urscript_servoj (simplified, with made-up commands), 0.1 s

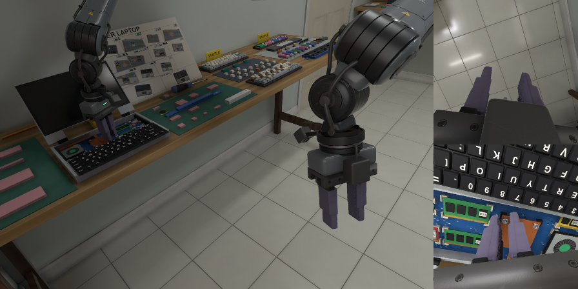R joints 89 31 -130 60 -53 18 -152, 589 -355 33, 0 0 -100, 99 14 0, 14. L joints 65 30 -67 53 -75 -39 149, 646 333 69, 21 22 -95, 72 -69 0, 41. Torso joints 455. Base. Camera 1020 337 446, -69 -47 -55, -51 86 -8
right: servoj([1.5547, 0.5400, -2.2755, 1.0532, -0.9182, 0.3157, -2.6574])
right: rq_move(216)
left: servoj([1.1330, 0.5183, -1.1622, 0.9282, -1.3031, -0.6839, 2.6003])
left: rq_move(144)
set_torso([0.455])
set_base([0.000, 0.000, 0.0000])

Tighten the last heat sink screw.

right: servoj([1.5488, 0.5374, -2.2754, 1.0468, -0.9148, 0.3164, -2.6573])
set_base([0.000, 0.000, 0.0003])
